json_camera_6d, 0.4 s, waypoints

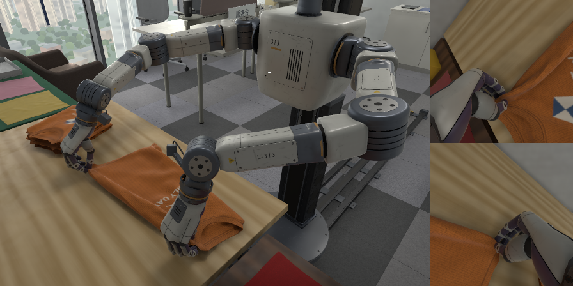R -388 71 899, 12 78 62, -77 46 -43, 0, tips 16 43 123, 21 57 126, 4 56 125, -12 51 122, -28 53 109. L -57 216 672, 27 67 69, 74 -61 30, 2, tips 16 -43 122, 21 -60 125, 4 -60 124, -12 -57 122, -27 -58 109. Base. Camera 1387, 0 -84 -55
{"right": {"position": [-0.388, 0.071, 0.899], "rotation": [0.623, 0.427, -0.656, -0.773, 0.464, -0.432], "gripper": 0.000, "thumb": [0.016, 0.043, 0.123], "index": [0.021, 0.057, 0.126], "middle": [0.004, 0.056, 0.125], "ring": [-0.012, 0.051, 0.122], "little": [-0.028, 0.053, 0.109]}, "left": {"position": [-0.057, 0.216, 0.672], "rotation": [-0.622, -0.429, 0.655, 0.735, -0.608, 0.299], "gripper": 0.002, "thumb": [0.016, -0.043, 0.122], "index": [0.021, -0.060, 0.125], "middle": [0.004, -0.060, 0.124], "ring": [-0.012, -0.057, 0.122], "little": [-0.027, -0.058, 0.109]}, "base": [0.000, 0.000, 0.000]}

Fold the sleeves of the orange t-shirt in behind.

{"right": {"position": [-0.394, 0.081, 0.901], "rotation": [0.623, 0.427, -0.655, -0.773, 0.461, -0.435], "gripper": 0.000, "thumb": [0.016, 0.054, 0.118], "index": [0.021, 0.047, 0.122], "middle": [0.004, 0.054, 0.123], "ring": [-0.012, 0.051, 0.122], "little": [-0.028, 0.053, 0.109]}, "left": {"position": [-0.061, 0.223, 0.672], "rotation": [-0.623, -0.428, 0.655, 0.735, -0.606, 0.304], "gripper": 0.000, "thumb": [0.016, -0.052, 0.118], "index": [0.021, -0.054, 0.122], "middle": [0.004, -0.058, 0.123], "ring": [-0.012, -0.057, 0.122], "little": [-0.028, -0.059, 0.109]}, "base": [-0.001, 0.000, 0.000]}
